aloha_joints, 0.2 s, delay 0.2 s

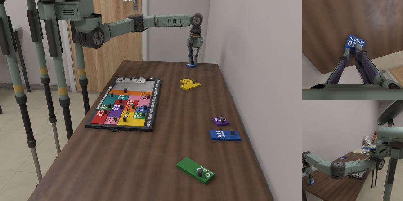R joints -64 93 86 73 88 95 101, 774 281 34, -1 0 -100, -93 36 1, 12. Torso joints 548. Base. Camera 677 -1278 517, -9 89 -44, 99 11 1
[-1.113, 1.630, 1.506, 1.280, 1.531, 1.657, 1.766, 0.10, 0.548, 0.000, 0.000, 0.000]

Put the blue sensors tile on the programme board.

[-1.110, 1.648, 1.494, 1.273, 1.518, 1.674, 1.768, 0.00, 0.548, 0.000, 0.000, 0.000]
